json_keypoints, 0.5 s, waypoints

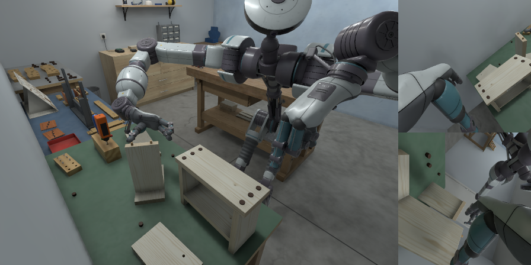R 678 -180 232, 65 76 0, -76 65 0, 119, tips 22 -13 152, 30 129 153, 5 129 154. L 627 292 363, -2 1 -100, -97 26 3, 84, tips 21 14 152, 22 -128 153, 8 -54 93. Base. Camera 1047 360 646, -65 -54 -53, -64 77 0
{"right": {"points": [600.1, -271.0, 231.3, 730.8, -224.9, 231.8, 625.1, -134.6, 231.2], "thumb": [21.5, -12.8, 151.8], "index": [29.5, 128.6, 153.5], "middle": [5.4, 129.3, 154.2]}, "left": {"points": [630.1, 290.6, 483.0, 576.9, 305.8, 364.4, 677.6, 278.6, 361.6], "thumb": [21.2, 13.6, 151.9], "index": [21.9, -127.8, 153.4], "middle": [8.2, -54.5, 93.0]}, "base": [0.0, 0.0, 0.000]}

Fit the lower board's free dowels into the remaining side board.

{"right": {"points": [620.2, -270.6, 128.9, 751.0, -224.6, 129.1, 645.4, -134.2, 128.3], "thumb": [21.8, -13.2, 151.8], "index": [29.5, 128.6, 153.4], "middle": [5.4, 129.0, 154.2]}, "left": {"points": [630.2, 290.7, 482.8, 577.1, 305.8, 364.3, 677.6, 278.6, 361.5], "thumb": [21.3, 13.6, 152.1], "index": [21.9, -129.5, 153.2], "middle": [8.2, -54.5, 92.8]}, "base": [0.0, -0.2, 0.000]}
